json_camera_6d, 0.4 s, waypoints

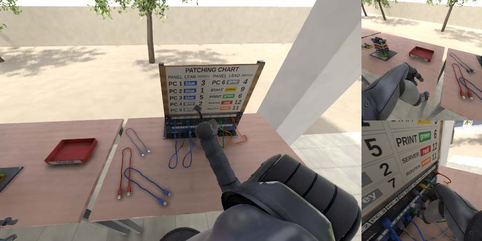R 134 33 705, -27 16 95, 91 -27 30, 5, tips 15 32 124, 16 59 125, 7 45 63, -10 43 56, -22 42 50. L -501 322 353, 47 28 84, 68 49 -54, 17, tips 15 -24 124, 15 -70 125, 7 -43 74, -10 -40 66, -21 -39 60. Base. Head -35 42. Camera 1471, 0 -74 -67
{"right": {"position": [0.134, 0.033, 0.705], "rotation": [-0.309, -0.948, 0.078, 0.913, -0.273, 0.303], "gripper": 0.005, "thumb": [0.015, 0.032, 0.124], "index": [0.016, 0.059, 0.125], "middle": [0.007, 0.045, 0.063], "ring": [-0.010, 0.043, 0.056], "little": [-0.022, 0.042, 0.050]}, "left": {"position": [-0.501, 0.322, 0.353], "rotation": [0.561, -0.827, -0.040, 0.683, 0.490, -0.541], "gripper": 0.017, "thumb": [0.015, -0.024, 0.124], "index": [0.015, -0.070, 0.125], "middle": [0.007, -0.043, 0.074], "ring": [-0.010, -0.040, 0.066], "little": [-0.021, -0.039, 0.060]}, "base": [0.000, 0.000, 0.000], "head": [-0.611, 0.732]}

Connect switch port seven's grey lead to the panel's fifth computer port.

{"right": {"position": [0.132, 0.027, 0.722], "rotation": [-0.085, -0.987, 0.135, 0.994, -0.074, 0.082], "gripper": 0.000, "thumb": [0.016, 0.040, 0.122], "index": [0.017, 0.051, 0.123], "middle": [0.007, 0.045, 0.063], "ring": [-0.011, 0.043, 0.056], "little": [-0.021, 0.041, 0.051]}, "left": {"position": [-0.501, 0.322, 0.353], "rotation": [0.561, -0.827, -0.041, 0.683, 0.490, -0.542], "gripper": 0.017, "thumb": [0.015, -0.024, 0.124], "index": [0.015, -0.070, 0.125], "middle": [0.007, -0.043, 0.074], "ring": [-0.010, -0.040, 0.066], "little": [-0.021, -0.039, 0.059]}, "base": [0.000, 0.000, 0.000], "head": [-0.609, 0.732]}
